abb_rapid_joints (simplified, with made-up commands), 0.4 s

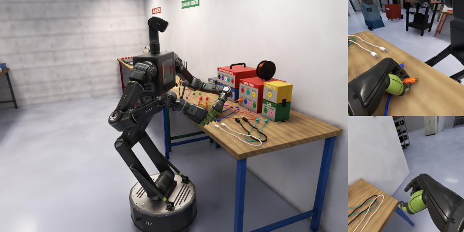R joints -12 50 25 121 62 -56 62, 460 -357 1020, 43 67 -61, 84 -55 -1, 19, tips 15 23 124, 15 71 125, 6 43 74, -10 40 66, -22 39 59. L joints 19 44 -28 88 97 -96 -47, 306 230 815, -59 -10 -80, -17 98 0, 4, tips 14 -32 124, 17 -56 125, 6 -44 71, -10 -40 62, -21 -40 56. Torso joints 448. Base. Camera 722 -1475 1457, -35 87 -34, 93 36 -5
T_ROB_R: MoveAbsJ [-11.7,49.9,25.2,121.2,61.6,-56.0,62.3], v10, fine, tool0;
T_ROB_R: g_MoveTo 19.1;
T_ROB_R: Set_thumb [14.9,23.0,124.5];
T_ROB_R: Set_index [15.3,70.9,125.2];
T_ROB_R: Set_middle [6.1,43.2,74.2];
T_ROB_R: Set_ring [-9.8,40.0,66.0];
T_ROB_R: Set_little [-21.6,38.7,59.4];
T_ROB_L: MoveAbsJ [19.0,44.2,-28.3,88.0,96.7,-95.9,-47.4], v10, fine, tool0;
T_ROB_L: g_MoveTo 3.7;
T_ROB_L: Set_thumb [14.4,-31.5,124.1];
T_ROB_L: Set_index [17.1,-56.5,125.5];
T_ROB_L: Set_middle [6.4,-43.9,70.9];
T_ROB_L: Set_ring [-9.9,-40.0,62.4];
T_ROB_L: Set_little [-20.9,-39.7,56.0];
Set_torso [448.3];
Set_base [0.0,0.0,0.0];

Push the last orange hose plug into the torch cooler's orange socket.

T_ROB_R: g_MoveTo 18.8;
T_ROB_R: Set_thumb [14.9,23.2,124.0];
T_ROB_R: Set_index [15.2,71.0,125.3];
T_ROB_R: Set_middle [6.5,43.4,73.7];
T_ROB_R: Set_ring [-9.9,40.1,65.4];
T_ROB_R: Set_little [-21.4,38.7,59.4];
T_ROB_L: MoveAbsJ [19.0,44.3,-28.3,88.1,96.8,-95.9,-47.4], v10, fine, tool0;
T_ROB_L: g_MoveTo 0.0;
T_ROB_L: Set_thumb [17.4,-47.5,119.0];
T_ROB_L: Set_index [19.0,-41.3,119.4];
T_ROB_L: Set_middle [6.4,-44.0,65.9];
T_ROB_L: Set_ring [-9.9,-40.5,58.1];
T_ROB_L: Set_little [-20.8,-40.0,52.4];
